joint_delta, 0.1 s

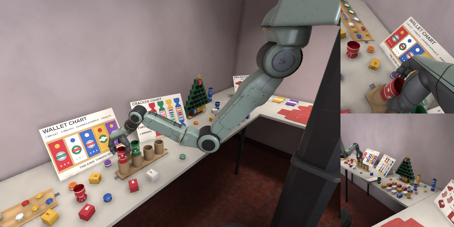R joints -34 25 88 -6 -77 9, 623 370 149, -1 -1 -100, 91 42 -2, 62, tips 19 15 149, 31 96 150, 8 97 150, -14 49 79. Torso joints 699. Base. Camera -130 704 727, 67 -62 -42, -69 -73 -2

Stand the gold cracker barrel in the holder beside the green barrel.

R500503508500489499501t500499500i500500500m500500500r500500499
